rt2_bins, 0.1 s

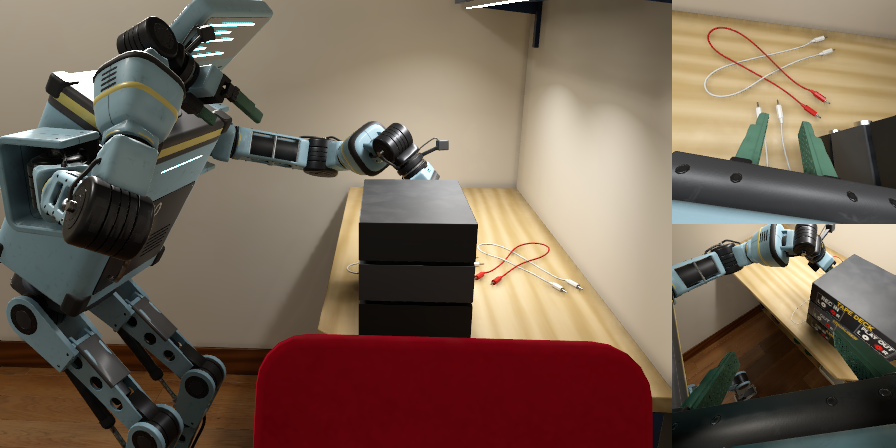R 353 -106 387, 32 70 -63, 94 -33 12, 110. L 727 225 131, 66 2 -75, 3 -100 0, 36. Base. Camera 856 -1131 551, -27 91 -32, 96 28 -1

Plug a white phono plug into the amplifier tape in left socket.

0 128 128 128 128 128 128 0 135 126 117 128 129 132 172 128 128 128
